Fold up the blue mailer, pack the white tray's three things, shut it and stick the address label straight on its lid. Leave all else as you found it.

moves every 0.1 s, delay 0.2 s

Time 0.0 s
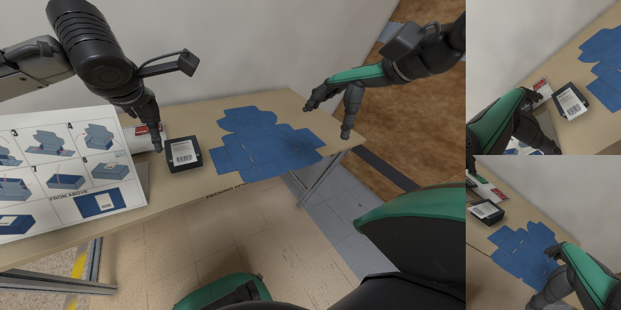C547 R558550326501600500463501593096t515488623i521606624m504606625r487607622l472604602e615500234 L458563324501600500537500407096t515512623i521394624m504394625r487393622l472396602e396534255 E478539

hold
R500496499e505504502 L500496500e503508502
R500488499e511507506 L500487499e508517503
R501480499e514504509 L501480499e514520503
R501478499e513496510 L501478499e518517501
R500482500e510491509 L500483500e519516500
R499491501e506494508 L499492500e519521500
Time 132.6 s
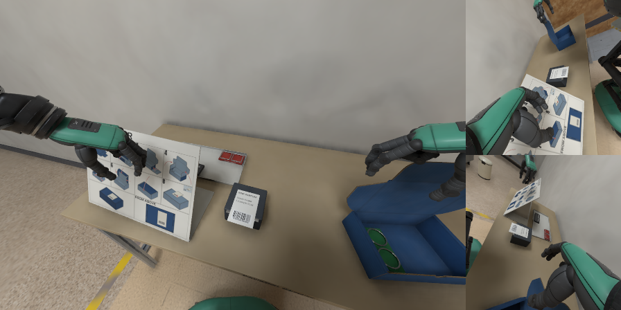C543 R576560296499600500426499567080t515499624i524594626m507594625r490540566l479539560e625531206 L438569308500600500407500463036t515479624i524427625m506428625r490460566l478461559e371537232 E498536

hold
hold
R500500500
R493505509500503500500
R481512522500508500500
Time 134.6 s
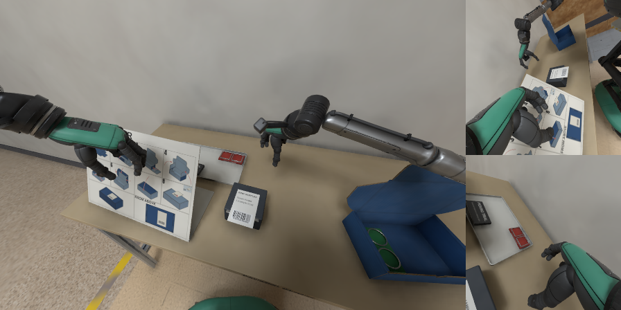C543 R529591350500600501487499599080t515499624i524594626m507594625r490540566l479539560e604552279 L438569308500600500407500463036t515479624i524427625m506428625r490460566l478461559e371537232 E498536

R467520537501514500500
R468521536501515499500
R468521536501515499500e446504523
R468520537501514499500
R468519538501514500500
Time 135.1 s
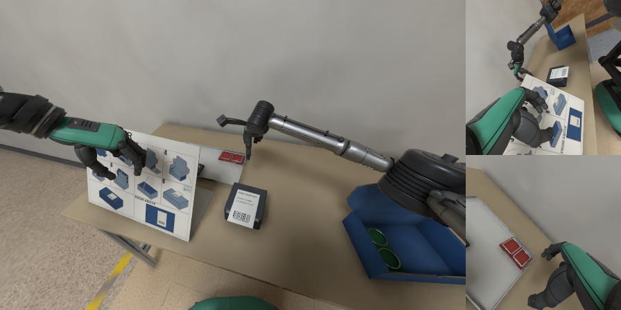C543 R513601368500600501511499599080t515499624i524594626m507594625r490540566l479539560e579557293 L438569308500600500407500463036t515479624i524427625m506428625r490460566l478461559e371537232 E498536

R471522532501512500500
R478525524501510500500
R487529515501506500500
R495533507
R500528502501501499500
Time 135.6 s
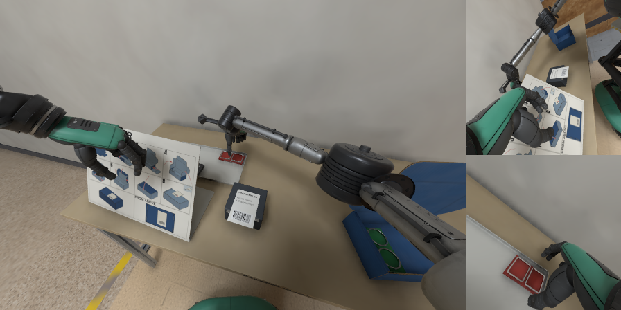C543 R501613383500600500529500596080t515499624i524594626m507594625r490540566l479539560e553558297 L438569308500600500407500463036t515479624i524427625m506428625r490460566l478461559e372537232 E498536

R501515500
hold
R500500500
R501500500
hold
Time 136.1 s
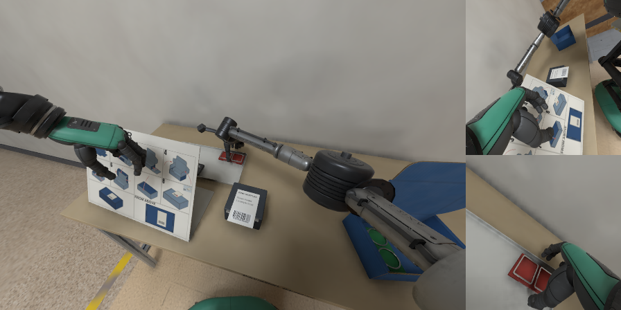C543 R500620383501600501530499595080t515499624i524594626m507594625r490540566l479539560e550561296 L438569308500600500407500463036t515479624i524427625m506428625r490460566l478461559e371537232 E498536

hold
hold
R501499500
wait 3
R498499493497500501500
R497499486494501502500
R496498482492501503500
R497499484492501503500e506498501
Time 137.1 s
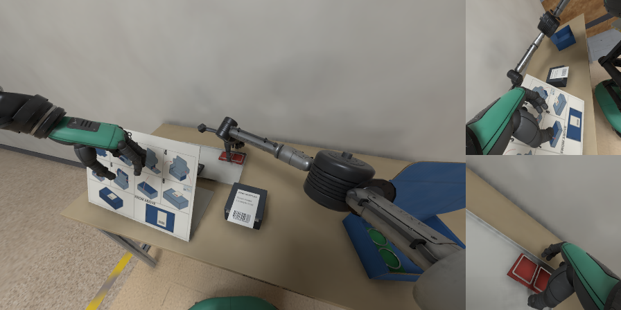C543 R500620382500600499530501595080t515499624i524594626m507594625r490540566l479539560e551561296 L438569308500600500407500463036t515479624i524427625m506428625r490460566l478461559e371537232 E498536

R498502490e503498501
R499506496
R499509499
R500509499
R500505500
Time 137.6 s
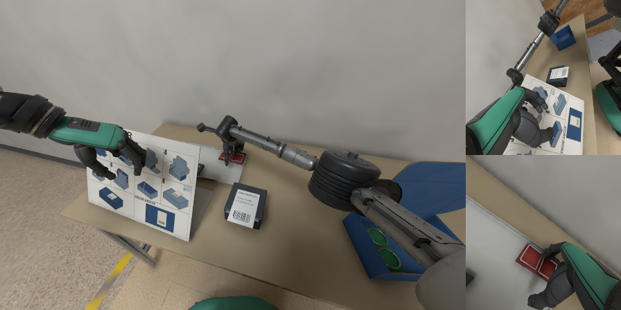C543 R499621376497599490531510595080t515499624i524594626m507594625r490540566l479539560e552562296 L438569308500600500407500463036t515479624i524427625m506428625r490460566l478461559e371537232 E498536

R501504499
R499504496
R498504492
R497503490
R497503489i501496500
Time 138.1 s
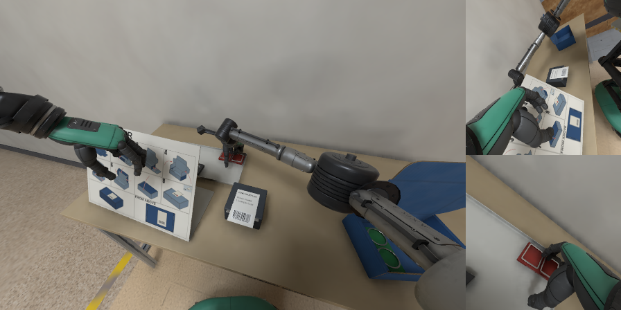C543 R498622376497600492531509595082t515499624i523597625m507595625r490540566l479539560e553563296 L438569308500600500407500463036t515479624i524427625m506428625r490460566l478461559e371537232 E498536

R497503489i501494500
R498501490i500494501
R500494498i500493501
R503486506
R503486508i500498500
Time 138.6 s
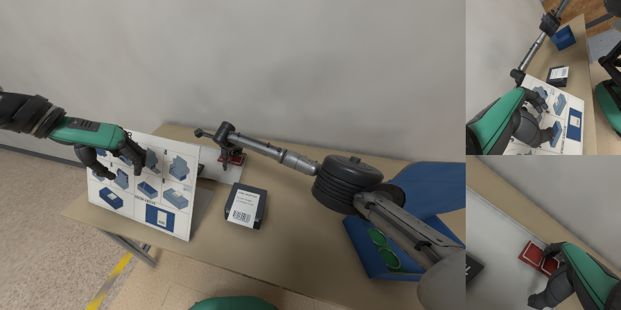C543 R497622371497600491531509595081t515499624i524596625m507595625r490540566l479539560e555564295 L438569308500600500407500463036t515479624i524427625m506428625r490460566l478461559e371537232 E498536

Ri499502500
hold
Ri500502500
hold
R500501503501500499500t500501500m500499500
R502503509504499499500
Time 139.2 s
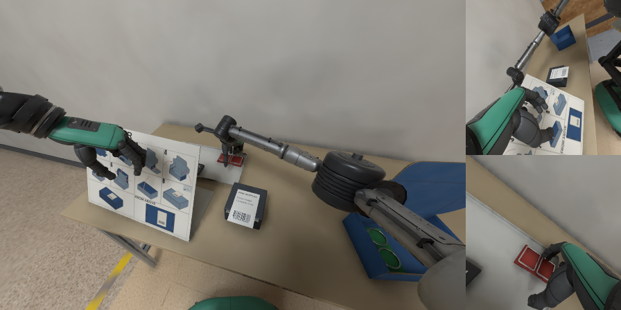C543 R498619373497599490531510595080t515499624i524593625m507595625r490540566l479539560e555562296 L438569308500600500407500463036t515479624i524427625m506428625r490460566l478461559e371537232 E498536

R503505514507499498500
R505507516509499498500
R503505512507499498500
R502503506
R500503502
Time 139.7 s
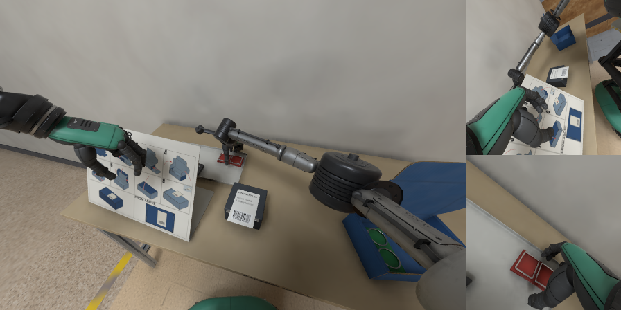C543 R499621379500600500530500595079t515500624i524594625m507594625r490540566l479539560e553563295 L438569308500600500407500463036t515479624i524427625m506428625r490460566l478461559e371537232 E498536

R501509500
R500514499
R500516499
R500512500
hold
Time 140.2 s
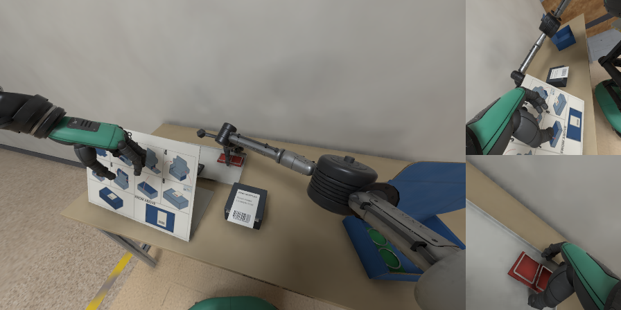C543 R499625380500600501529499596079t515500624i524594625m507594625r490540566l479539560e551564295 L438569308500600500407500463036t515479624i524427625m506428625r490460566l478461559e371537232 E498536

hold
hold
Rt500503500i500497500m500497500
R500500500t500509501i500496501m500496501r500500499l500500499
Rt501518501i499492501m500491500r500500497l500500498
Rt501527498i499488500m500487499l501500497
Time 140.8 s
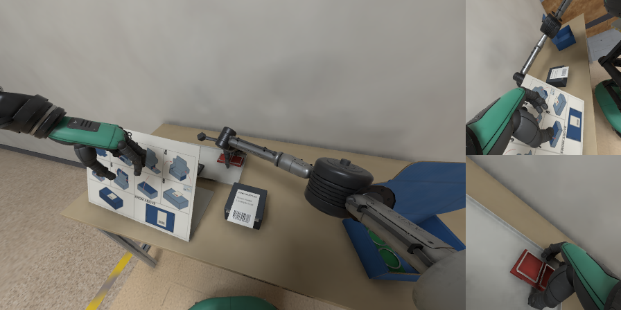C543 R500627380500600501529499596075t515502624i524591626m506592625r490540566l479539560e551565295 L438569308500600500407500463036t515479624i524427625m506428625r490460566l478461559e371537232 E498536

Rt501526497i499488499m500488498r500500497
Rt501523495i500486498m500487498r500500497l501501497
Rt501523495i499485498m499485498r500500497
Rt502524495i499485498m499485498r500500497l500500498
Rr500501497l500500498
Rl500500498
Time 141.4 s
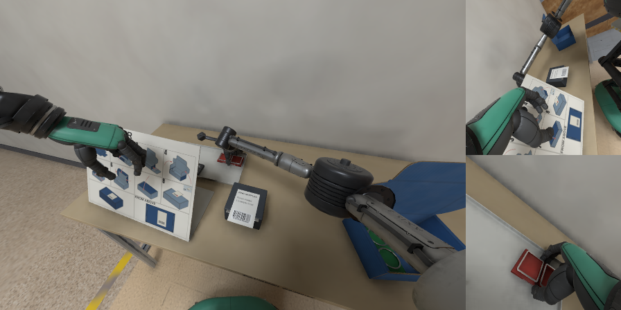C543 R499627380500600501529499596052t515515624i523583625m506582625r490540560l479540555e551565295 L438569308500600500407500463036t515479624i524427625m506428625r490460566l478461559e371537232 E498536

hold
Rt501525495r500501498l500501498
hold
E493500
Rr499501499l500501499 E471502
E439504
E404507
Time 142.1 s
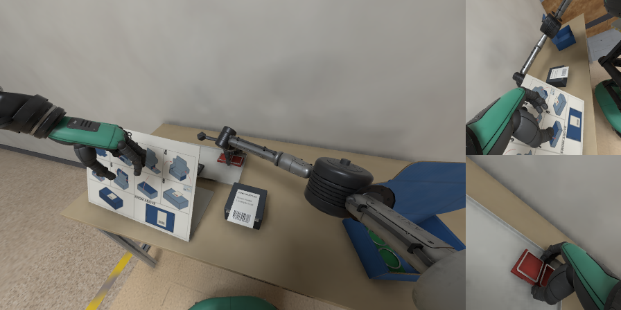C543 R498627380500600501528499596052t516515624i523582625m506582625r490542557l478541551e550565295 L438569307500600500408500462036t515479624i524427625m506428625r490460566l478461559e371537231 E497536

E375509
E357510
E352510
E362510
E386508
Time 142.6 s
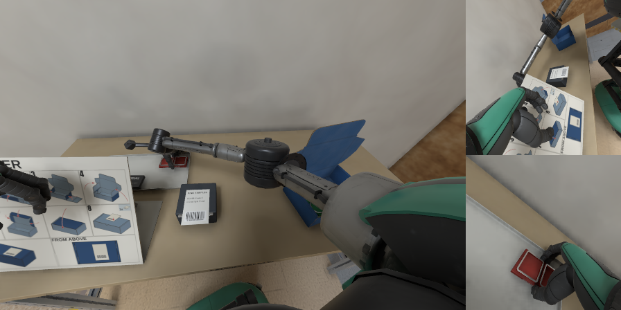C544 R420627358500600501476499597052t516515624i523582625m506582625r490542556l478541551e508564312 L405568265500600500440500420036t515479624i524427625m506428625r490460566l478461559e387537166 E466538

E421506
hold
hold
hold
hold
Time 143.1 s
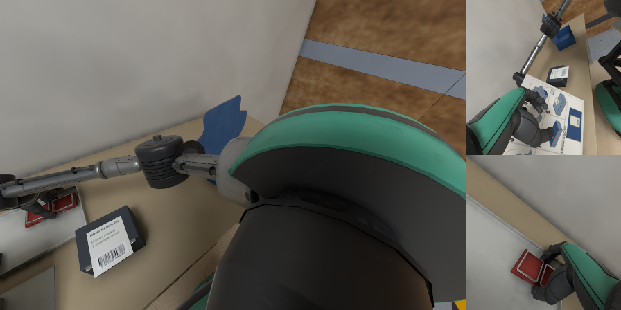C543 R368627306499600500433499574052t516515624i523582625m506582625r490542556l478541551e467564306 L398569216500600500484500401036t515479624i524427625m506428625r490460566l478461559e429537120 E438540

hold
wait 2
R501492500
R501481500e500491507
R500467501e500485511
R503460501e502484514
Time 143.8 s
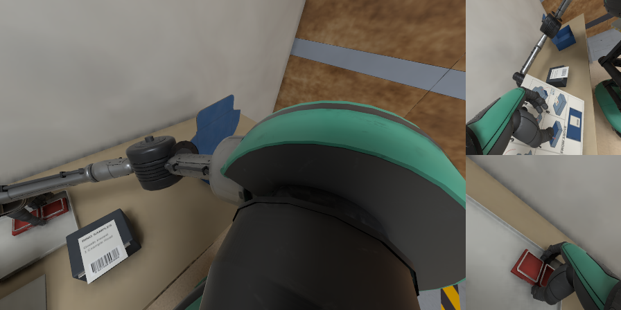C543 R367625304499600501432499573052t516515625i523582625m506582625r490542556l478541551e467563307 L398569215500600500486500401036t515479624i524427625m506428625r490460566l478461559e430537119 E438541

R514461504500497500500e511489526
R526465508500493500500e522492538
R536471513500491500500
R542474515500490499500t500526494m500487497r500501500
R545475515500489499500
